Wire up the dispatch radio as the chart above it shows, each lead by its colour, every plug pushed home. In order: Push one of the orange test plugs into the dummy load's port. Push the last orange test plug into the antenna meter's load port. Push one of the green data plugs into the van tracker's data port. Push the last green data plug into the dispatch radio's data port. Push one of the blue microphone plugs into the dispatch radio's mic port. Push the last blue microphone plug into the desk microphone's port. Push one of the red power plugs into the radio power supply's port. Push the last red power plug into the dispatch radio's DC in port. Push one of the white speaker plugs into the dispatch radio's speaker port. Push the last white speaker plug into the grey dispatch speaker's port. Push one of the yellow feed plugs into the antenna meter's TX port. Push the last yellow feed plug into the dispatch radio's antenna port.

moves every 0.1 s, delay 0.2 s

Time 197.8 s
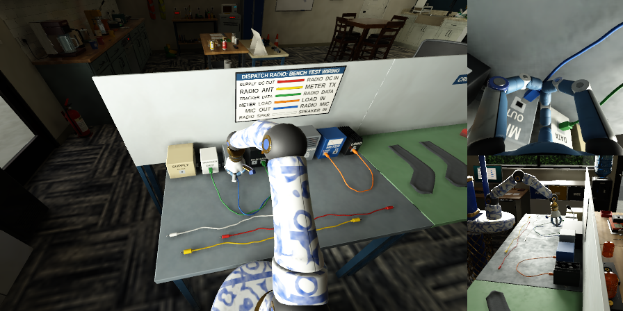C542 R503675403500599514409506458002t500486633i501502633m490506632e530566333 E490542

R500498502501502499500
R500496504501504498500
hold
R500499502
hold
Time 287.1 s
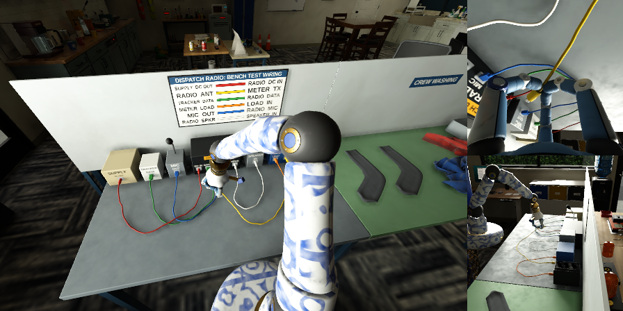C542 R484661375486598517432503427003t500486632i503503631m492506630e534549315 E490542

R516509540505526502500m507494494
R510510531504518501500
R506513522503511501500
R503516517502507500500
R500518514t500508495i491494493m506495495
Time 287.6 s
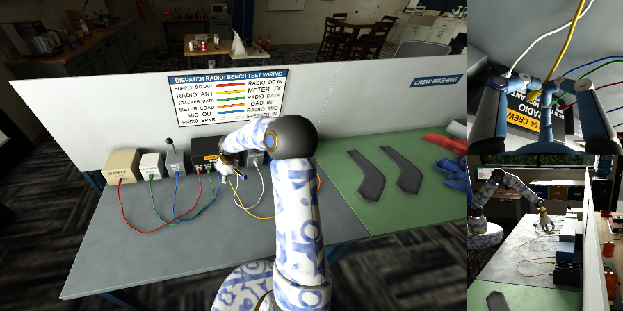C542 R493665397493595529406503467003t500486632i503503631m492506630e529554322 E490542

R498520513501501500500t500507496i493495495m504496497
R498520511
R498517509
R499510505
hold
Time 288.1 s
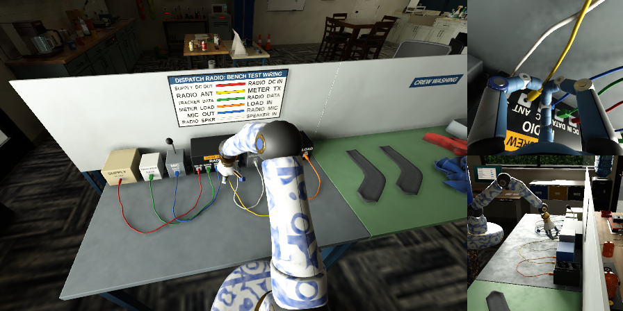C542 R493675404494595530404503471003t500486633i503503632m492506630e525562329 E490542

hold
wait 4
R500500499
hold
hold
hold
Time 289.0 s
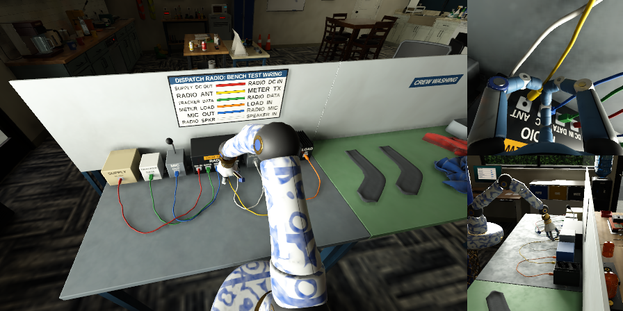C542 R492676405494595531404504471003t500486633i503503632m492506630e525564330 E490542

R500495504495498499500
R500491506490495498500
R501493506492496498500
hold
hold
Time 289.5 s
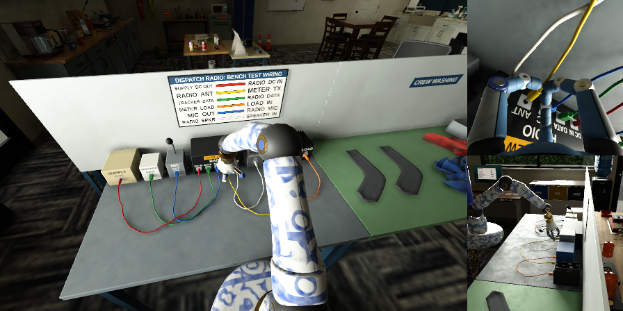C542 R492674406495597522406503467003t500486633i503503632m492506630e527566332 E490542

hold
R500499500
R500498501499500500500
R500498502
R499500504
R498502504
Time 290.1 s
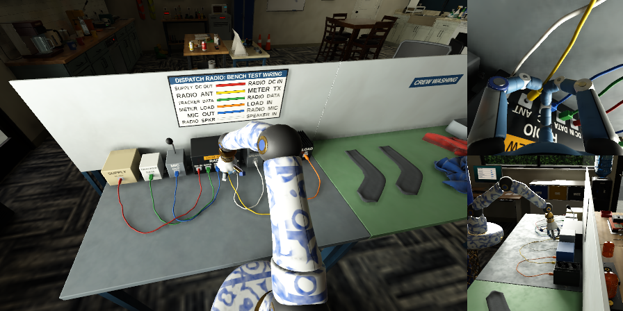C542 R492674406496598521406503466003t500486633i503503632m492506630e527567334 E490542

R498502504
R499501504
R499500504
R499500506i492494494m505495496
R499498505501500500500t500508495i491494493m506494495
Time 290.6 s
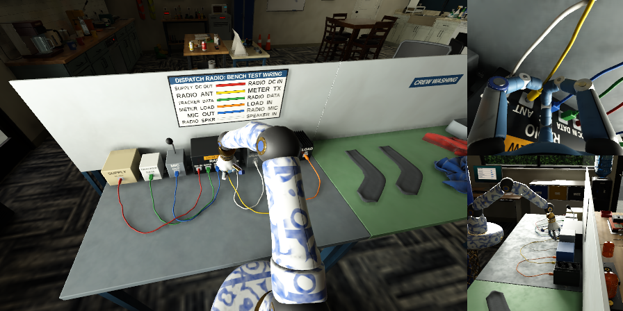C542 R492675408496598520406503466003t500486633i504503632m492507630e527569335 E490542

R500496504502500501500t500509494i490493491m507494494
R500496504503500501500t500510494i489493491m508493494
R500496505503500501500
R499497504502500500500
hold
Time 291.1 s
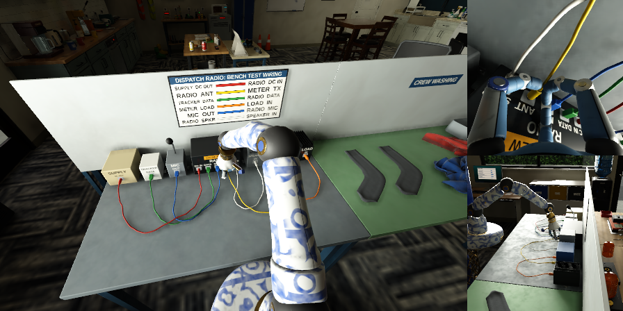C542 R491674410495597523406503466003t500486633i504503632m493506630e527569335 E490542

hold
hold
R499499504502500500500t500513492i486491488m511492491
R499500504505500501500t500513491i485490487m511491490
R499500504508499502500
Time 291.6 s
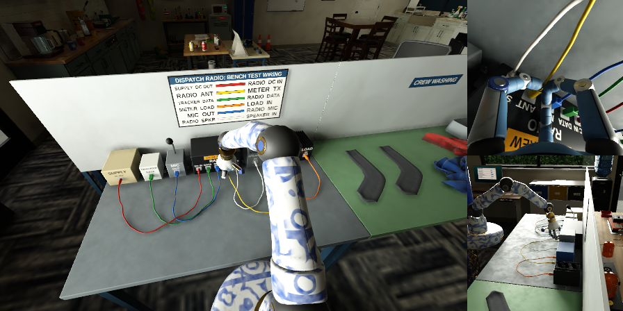C542 R491673410495597524406503467002t500486633i504503632m493506631e527568334 E490542

R499499506508499502500t500513491m512491490
R498498508506500501500
R497498509
R498499508
R498498510
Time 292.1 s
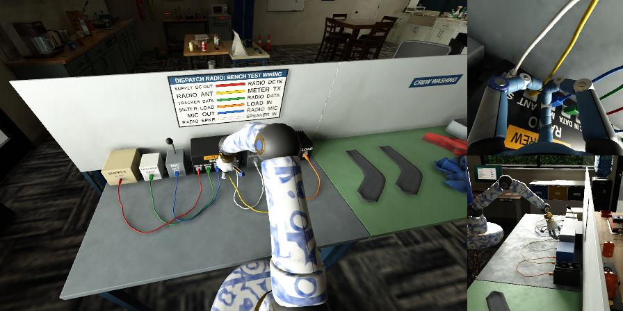C542 R491673411493594534406505467002t500487633i504503631m493506631e525565332 E490542

R497498512
R500501501500500500500
R499500501501499500500
hold
hold
